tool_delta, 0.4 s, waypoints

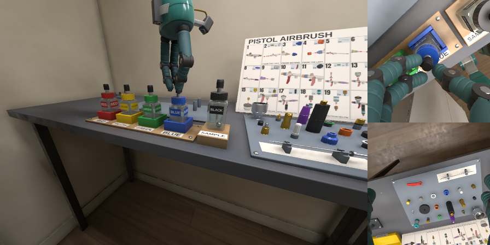R 245 -138 55, 0 100 0, -83 0 56, 126, tips 0 -75 146, 12 74 147, -12 74 147. L -16 13 275, -1 100 -1, 44 0 -90, 8, tips 0 12 145, 12 -16 147, -12 -8 146. Base. Head 34 20. Camera 122, 0 35 94, 100 0 0

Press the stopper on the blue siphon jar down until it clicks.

L501498486500500500510t500505500i500498500m500492501 B500500500
